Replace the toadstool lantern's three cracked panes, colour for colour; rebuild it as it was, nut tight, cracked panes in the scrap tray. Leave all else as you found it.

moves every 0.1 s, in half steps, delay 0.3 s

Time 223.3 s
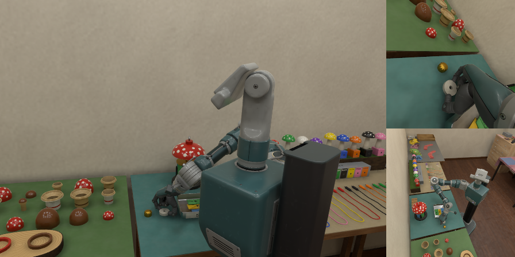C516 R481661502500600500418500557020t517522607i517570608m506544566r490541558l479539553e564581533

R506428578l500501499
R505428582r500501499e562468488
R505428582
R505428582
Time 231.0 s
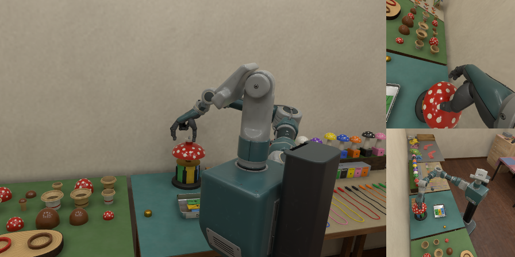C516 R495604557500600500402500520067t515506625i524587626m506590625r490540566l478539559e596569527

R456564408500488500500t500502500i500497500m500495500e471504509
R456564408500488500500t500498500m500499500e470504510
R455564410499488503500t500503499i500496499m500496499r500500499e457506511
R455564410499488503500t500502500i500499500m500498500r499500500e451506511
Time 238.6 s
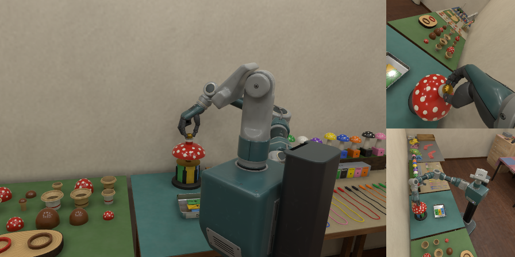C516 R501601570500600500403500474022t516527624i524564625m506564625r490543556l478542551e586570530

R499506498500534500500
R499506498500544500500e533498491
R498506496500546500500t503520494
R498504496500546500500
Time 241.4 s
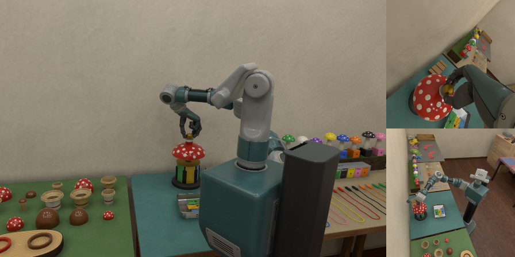C516 R501601570500600500591500542029t514524624i525567625m506568625r490542556l478542551e554554525

R501500497500480500500r500500502l501498505e513492499
R499498498500440500500r500500502
R500498496501406502500r500500502
R500496496501392502500r500500502l500500501e597502506
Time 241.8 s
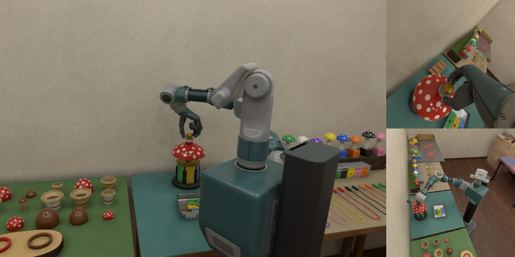C516 R501601569500600500590500543039t515520624i524573625m506574625r490540562l478539556e554553525

R500498496501390502500r500500502l500500501
R498498496502390499500
R498498496502390499500e598536501
R498498496500390500500
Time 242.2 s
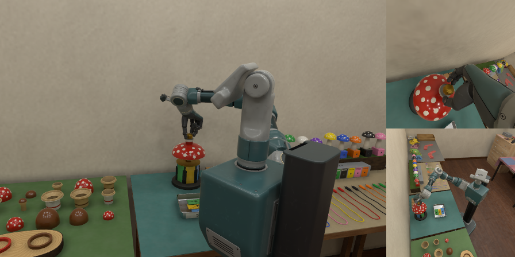C516 R502601570500600500547500588039t515520624i524573625m506574625r490540564l479539559e568552526

R498498496501392502500
R499500498501392502500e566546497
R501500497500392500500
R501498497500396500500
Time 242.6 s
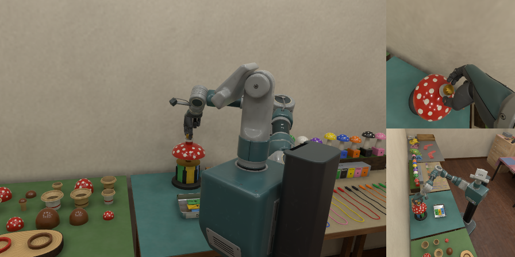C516 R501601569501600500472501596039t515520624i524573625m506574625r490540565l478539560e587558526

R499500498498400501500
R500498500498400501500
R499498498500400500500
R501500497501396502500
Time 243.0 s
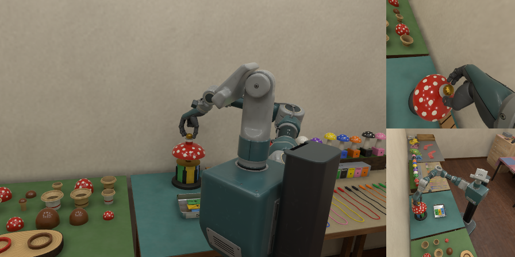C516 R501601569501600500415501552039t515520624i524573625m506574625r490540565l478539560e597566526

R501500497500392500500t500503500i500498500m500497500
R501500497500390500500t500505500i500495500m500495500
R498498494500396500500t500505500m500495500
R500500494500430500500t500504500i500495500m500495500
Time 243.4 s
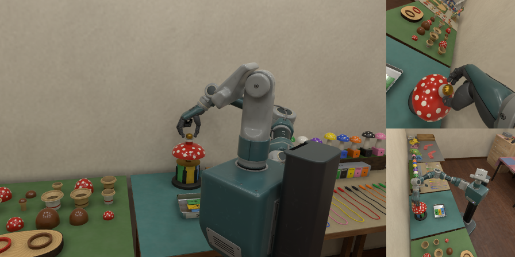C516 R501601569500600500401500484038t515520624i524573625m506573625r490540565l478539560e591570529

Rt500504500i500495500m500495500
Rt501500500i500495500m500495500
Rt500499500i500495500m500495500
Rt501502500i500499500m500499500
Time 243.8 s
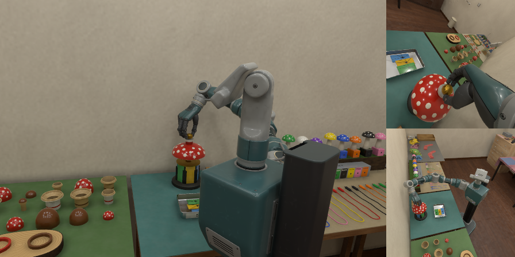C516 R501601569499600499427499432028t515524625i524567625m506567625r490540566l478539560e572571532

Rt501511498i499497499m500497498r500500499l500500499
Rt502519495i499494498m500494497r500500497l501500497
R501498497500508500500t502522494i499490497m500491496
R500498496500522500500r500500497l501501497
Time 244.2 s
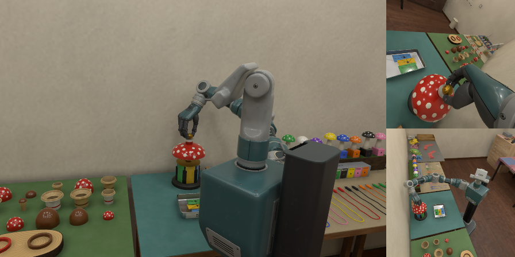C516 R501601569500600500427500432026t515523625i524564626m506564626r490540566l478539560e571571532

R502496495502550499500i498489497m499490496r500500497l501500497e560498493
R502496495502584499500l500500498
R504496494501604502500r500500497l500500498
R502496495501610502500e589500479
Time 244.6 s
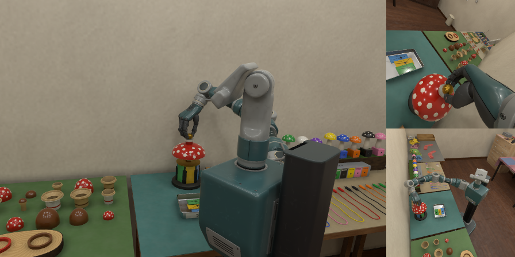C516 R501601569500600500420500439022t514527624i524564625m507564625r490540562l479540556e573572532

R502496495501610502500t505520494r500501497l500501498
R502496495501608502500e548484480
R500496496501606502500
R500496496500604500500t505519494i498488496r499501499l500501499
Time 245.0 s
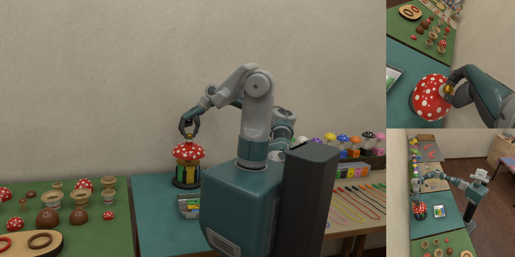C516 R501601570501600500400501505022t513528624i524565626m505564625r491540559l479540554e591571529

R500496494500604500500
R500496496500608500500e460460501
R500496496502614499500r500501499l500501499
R498496496501616497500
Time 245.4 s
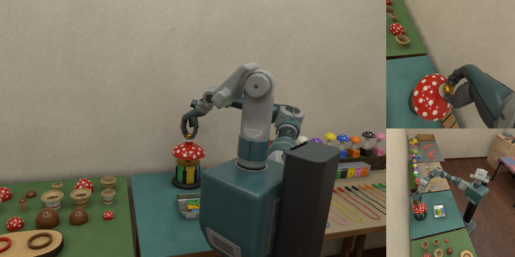C516 R502601570500600499429501571021t514528624i524565626m505564625r490542557l478541552e598568526

R498496496501616497500e405456504
R499496498499616498500
R501496497499616498500e392472499
R501496497499616498500
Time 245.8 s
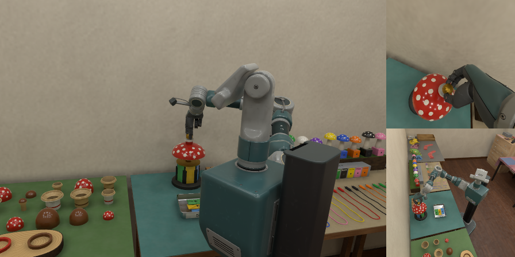C516 R502601570500600499499501600021t514528624i524565626m505563625r490542556l478542551e587560527

R501498497501612497500e395488491
R501498497501586497500e417488488
R501496497501554497500t503516496i499492498m500494498
R501496497500526500500t501505499i500497499m500498499
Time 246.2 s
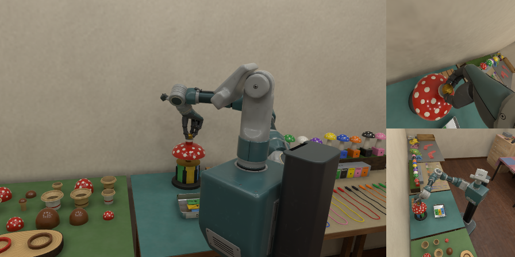C516 R502601569500600499571501571021t514527624i524564625m505562625r490543556l478542551e567554526

Rt501500500i500501500m500501500
Rt501499500i500502500m500501500
Rt501499500i500503500m500502500
Rt501499500i500503500m500503500
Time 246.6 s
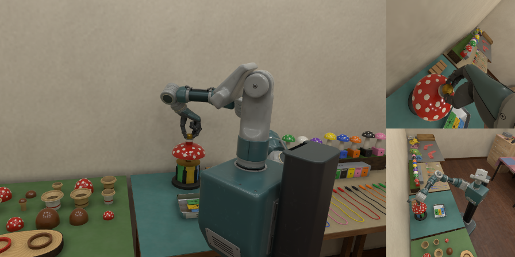C516 R502601569500600500590500543023t513526624i524564625m505563625r490543556l478542551e556553525

Rt501496500i500506500m500507500r500499502l500499501
Rt501494499i499506500m500508500r500497503l500500503
Rt501496500m501506500r500498506l500499504
Rt500499500m501503500l501498506
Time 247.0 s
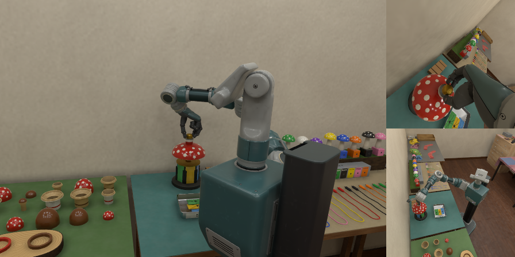C516 R502601569500600500590500543029t514523625i524568625m505566625r490542556l478542551e555553525

R501498497500494500500t500501500i500501500r500500503
R499498498500458500500r500500502l500500502
R499498498500418500500r500500502l500500502e568490503
R500498496501394502500r500500502
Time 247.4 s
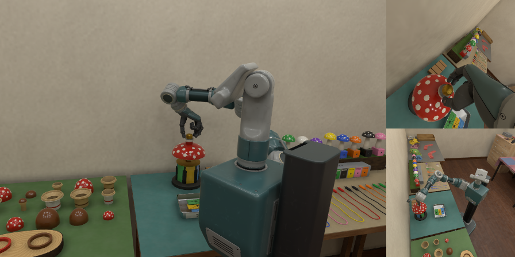C516 R502601569500600500590500543039t515519624i523573625m506573625r490540562l478540557e555553525

R502498495501390502500r500500502
R498498496501390502500r500500502l501499501e600520502
R497498497502390499500
R498496494502390499500
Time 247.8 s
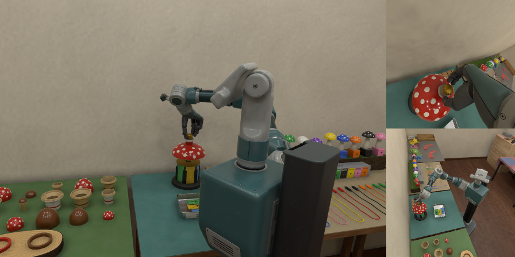C516 R502601570500600499562500579039t515520624i524573625m506573625r490540564l478540559e567552525

R500498496501392502500
R501500497501392502500e572548497
R499500498500392500500
R499496498500394500500
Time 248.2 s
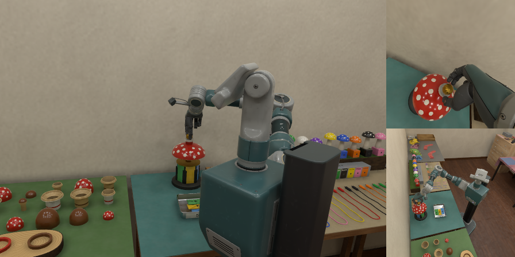C516 R502601569501600500480500598039t515520624i524573625m506573625r490540566l479539560e586557526

R499498498500398500500
R500498500499400503500
R501500497498400501500
R501500497500398500500
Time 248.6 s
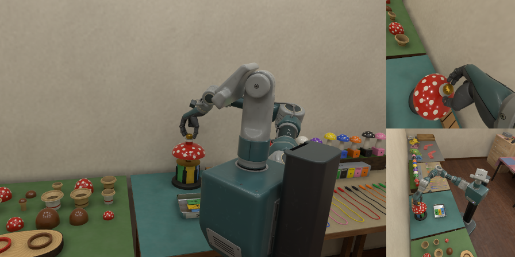C516 R502601569501600500424501565039t515520624i524573625m506573625r490540566l479539560e597566525

R500500496502394499500
R498500496500390500500t500505500i500495500m500495500
R498500496500388500500
R500498496500416500500i500495500m500495500
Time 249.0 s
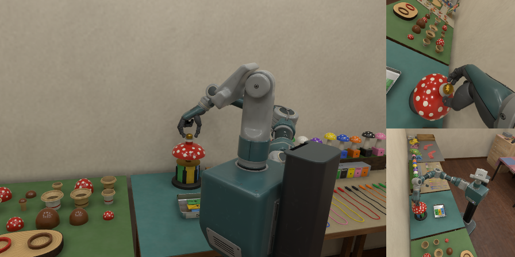C516 R502601569501600500400501492039t515520624i524574625m506573625r490540566l479539560e593570528

R500498496500458500500t500504500i500495500m500495500
Ri500495500m500495500
Rt500504500i500495500m500495500
Rt500499500i500499500m500499500
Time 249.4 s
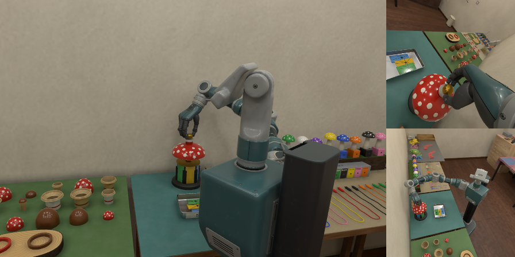C516 R501601569500600500426499433029t515524624i524568625m506568625r490540566l479539560e574571532

Rt501507498i499496499m500496498r500500499l500500499
Rt502515496i499493498m500493497r500500497l500500497
R503498497500502500500t502520494i499491497m500490496l501500497
R503498497500516500500t501512497i499494498m500493497r500500497
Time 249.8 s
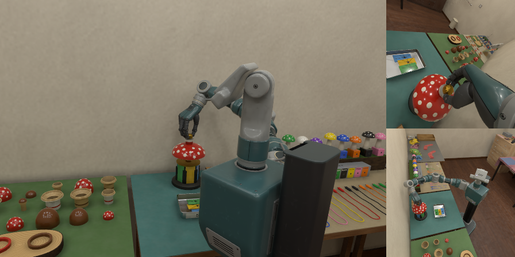C516 R501601569500600500427500432025t515525624i524565626m506565626r490540566l479539560e572571532

R501496497500538500500i499494498r500500497l501501497e540496497
R501496497502570499500t502513497i499493498m499492497
R501496497502598499500t502516496i499492498m499491497r500500497l500500498
R503496497501610502500t502517495i498490497m499490496r500500497l500500498e595496479
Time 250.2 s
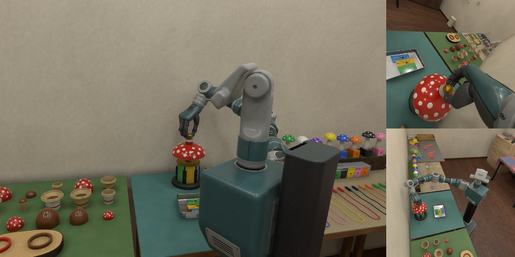C516 R501601569500600499422500437022t515528624i524564625m507565625r490540562l479539557e573572532

R501496497501612502500l500500498
R501496497501610502500r500501498l500501498
R499496498501606502500
R499496498501604502500
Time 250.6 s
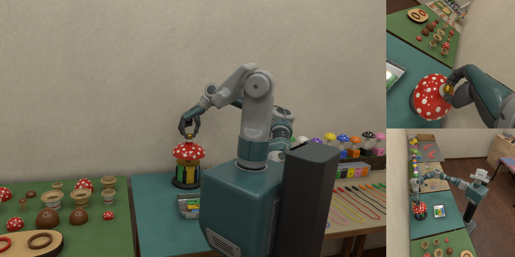C516 R502601569501600500400501497022t515529624i524565625m506566625r490540559l479540554e590571529

R501496497503606501500r499501499l500501499e491470495
R501496497502608499500
R501496497500612500500
R502496499500614500500r500502499l500501499e429454505
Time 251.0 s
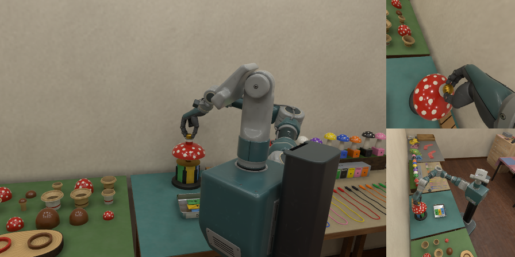C516 R502601569500600499424501565022t516528624i524565625m506565625r490541557l479540552e598568526

R502496499500614500500
R502496499500616500500e401458501
R502496499500616500500
R503496497499616498500t499518494m500493497
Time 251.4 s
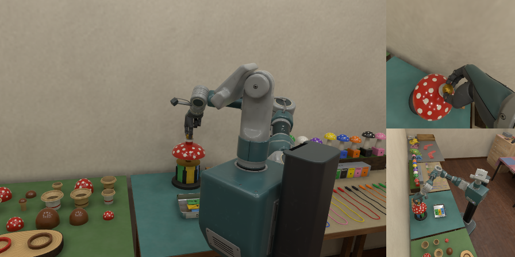C516 R502601570500600499491501600022t516528624i524565625m506564625r490542556l478542551e589560526

R503498497499614498500e392490494
R503498497499596498500e409486488
R505496496500566500500t501518495i499493498m500494498
R505496496500536500500t501509498i499497499m500497499
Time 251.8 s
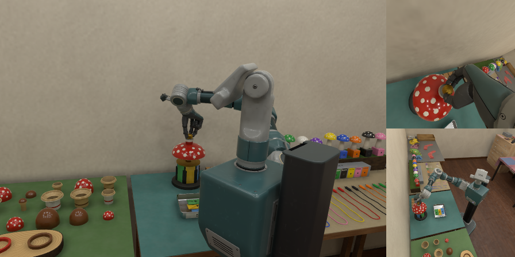C516 R502601570500600500558500582022t516527624i524563625m506563624r490543556l478542551e569554527

Rt501500500i500501500m500499500
Rt501499500m500501500
Rt501500500i500502500m500502500
Rt500500499i500503500m500503500
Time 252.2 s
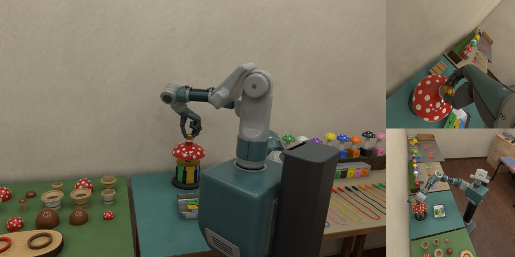C516 R502601570500600500590500544022t514526624i524563625m506563625r490543556l478542551e556553525

Rt500499499i500504500m500504500
Rt500496499i500508500m500508500r500499502l500499501
R498500496t500496500r500498506l501498505
Rr500499505l500498503
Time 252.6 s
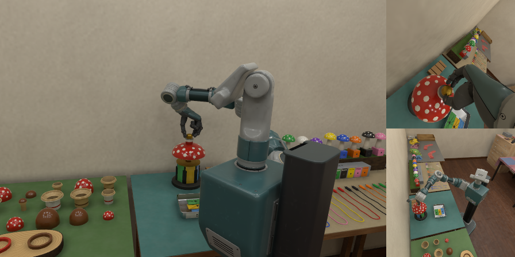C516 R503601570500600500591500542029t515522624i524566625m506566625r490543556l478542551e556553525

Rt500501501r500499503l501498505
R500498496500474500500r500498503l500499504e519492499
R500498496500432500500r500498503
R501496497501402502500r500499503
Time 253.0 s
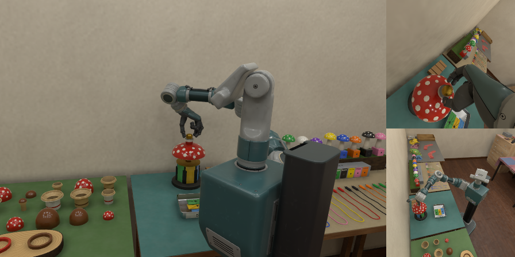C516 R502601570500600500591500542040t515518624i524573625m506573625r490541561l478540554e555553525

R501498497501390502500m501501501l501500502e599504505
R498498496500390500500
R498498494500390500500r500501501
R498498494500390500500r500501501e597536499
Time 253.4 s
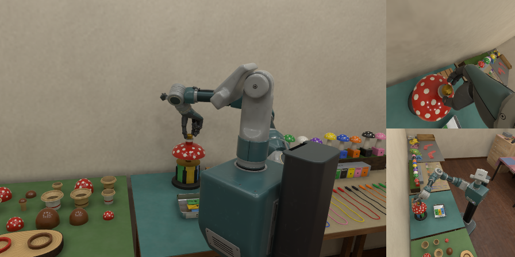C516 R502601570500600500560500580038t515520624i524573625m506573625r490539564l478539558e565552525

R499498498501390502500
R498498496501390502500
R499498498501392502500
R501500497500394500500e540540499
